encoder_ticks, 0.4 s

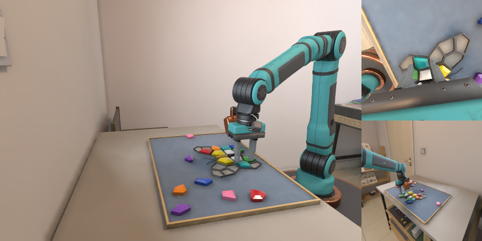R joints -19 7 104 0 69 112, 671 209 45, 0 0 -100, 100 -6 0, 41. Camera 1084 787 355, -30 -92 -26, -95 31 0
1833,2123,3236,2047,2830,3327,41

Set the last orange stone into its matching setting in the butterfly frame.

1836,2210,3104,2047,2875,2913,47
